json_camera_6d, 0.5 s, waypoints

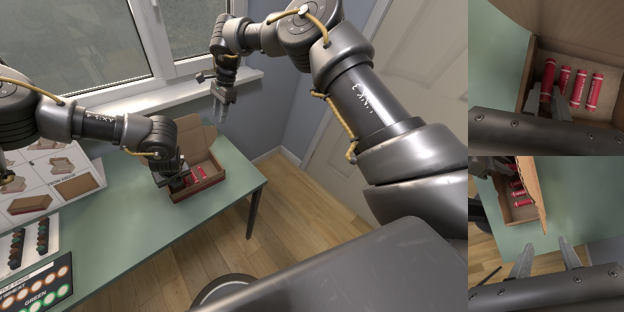R -57 -152 651, -20 77 60, -52 -61 60, 44. L -216 96 634, -17 43 89, 85 -38 35, 19. Base. Camera 1386, 0 -67 -74
{"right": {"position": [-0.057, -0.152, 0.651], "rotation": [-0.831, 0.191, -0.522, -0.518, -0.606, 0.604], "gripper": 0.044}, "left": {"position": [-0.216, 0.096, 0.634], "rotation": [-0.490, -0.817, 0.303, 0.855, -0.383, 0.349], "gripper": 0.019}, "base": [0.000, 0.000, 0.000]}

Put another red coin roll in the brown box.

{"right": {"position": [-0.058, -0.150, 0.650], "rotation": [-0.833, 0.187, -0.521, -0.514, -0.610, 0.603], "gripper": 0.044}, "left": {"position": [-0.212, 0.121, 0.652], "rotation": [-0.507, -0.763, 0.401, 0.855, -0.387, 0.344], "gripper": 0.034}, "base": [0.000, 0.000, 0.000]}
